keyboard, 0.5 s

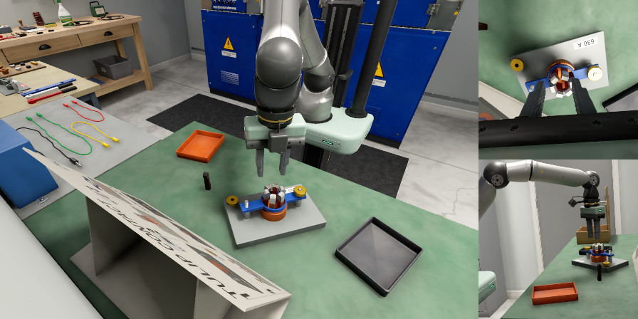R 61 352 414, 0 100 0, 100 0 8, 38. Camera 486, -1 62 79, 100 2 0

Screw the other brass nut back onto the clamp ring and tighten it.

> a41 f10 w3 q57
